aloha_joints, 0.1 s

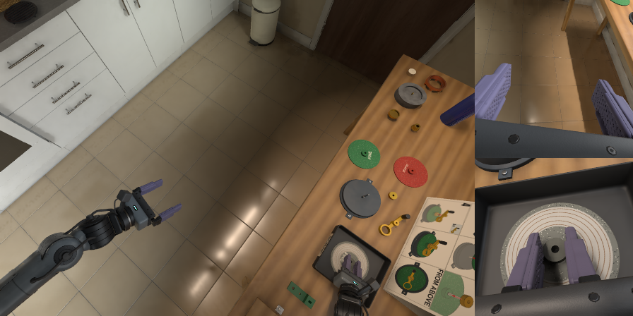R joints -53 3 -1 94 33 1 -147, 118 -413 28, 59 -53 -61, -67 -74 0, 27. L joints -1 66 -43 113 -13 5 -138, 396 192 220, 47 -73 -50, -83 -56 4, 94. Torso joints 583. Camera 216 -7 930, 37 -5 -93, -12 -99 0
[-0.012, 1.146, -0.749, 1.971, -0.230, 0.088, -2.413, 1.00, -0.928, 0.050, -0.011, 1.649, 0.578, 0.010, -2.569, 0.29, 0.583]

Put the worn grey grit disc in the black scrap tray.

[-0.012, 1.146, -0.749, 1.971, -0.230, 0.088, -2.413, 1.00, -0.929, 0.051, -0.011, 1.651, 0.578, 0.008, -2.569, 0.51, 0.583]
